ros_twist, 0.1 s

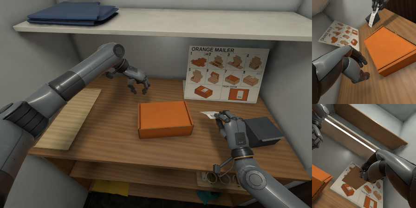R 480 -247 162, 92 10 -37, 37 4 93, 0, tips 17 39 123, 24 52 125, 6 51 124, -13 42 57. L 659 81 143, 0 -1 -100, -14 99 -1, 25, tips 16 -26 123, 25 -68 125, 6 -67 125, -13 -40 67. Base. Head 0 46. Camera 131 0 596, 70 0 -72, 0 -100 0

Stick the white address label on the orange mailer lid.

right_twist: {linear: {x: 0.075, y: 0.243, z: 0.011}, angular: {x: 0.00, y: 0.00, z: 0.00}}
right_gripper: {position: 0.000}
right_thumb: {thumb_x: 0.000, thumb_y: 0.000, thumb_z: 0.000}
right_index: {index_x: 0.000, index_y: 0.000, index_z: 0.000}
right_middle: {middle_x: 0.000, middle_y: 0.000, middle_z: 0.000}
right_ring: {ring_x: 0.000, ring_y: 0.000, ring_z: 0.000}
left_twist: {linear: {x: 0.000, y: 0.000, z: 0.000}, angular: {x: 0.00, y: 0.00, z: 0.00}}
left_gripper: {position: 0.025}
left_thumb: {thumb_x: 0.000, thumb_y: 0.000, thumb_z: 0.000}
left_index: {index_x: 0.000, index_y: 0.000, index_z: 0.000}
left_middle: {middle_x: 0.000, middle_y: 0.000, middle_z: 0.000}
left_ring: {ring_x: 0.000, ring_y: 0.000, ring_z: 0.000}
cmd_vel: {linear: {x: 0.000, y: 0.000}, angular: {z: 0.00}}
head: {pan: 0.00, tilt: 0.00}
